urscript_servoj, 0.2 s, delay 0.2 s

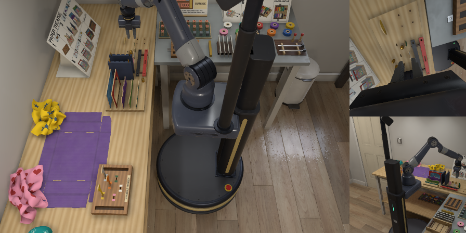R joints 47 52 68 1 60 -140, 435 -394 164, 0 1 -100, -100 -5 0, 22. Torso joints 579. Base. Camera 104 876 1293, 4 -56 -83, -100 -7 0
servoj([0.8144, 0.9079, 1.1894, 0.0121, 1.0498, -2.4456])
rq_move(204)
set_torso([0.579])
set_base([0.000, 0.000, 0.0000])

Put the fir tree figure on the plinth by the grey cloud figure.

servoj([0.8525, 1.0368, 1.0918, 0.0075, 1.0122, -2.4821])
